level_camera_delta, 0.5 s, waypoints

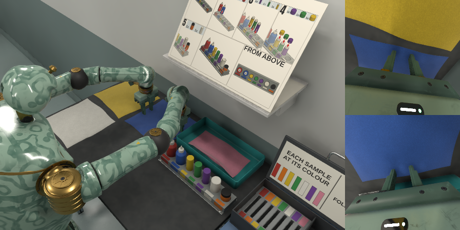R 25 948 965, 0 100 0, 72 0 69, 35. L -122 948 1119, 0 100 1, 73 0 69, 35. Base. Camera 962, 0 66 75, 100 0 0

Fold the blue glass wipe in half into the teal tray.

R500502500500500500489 L500502500501500499490
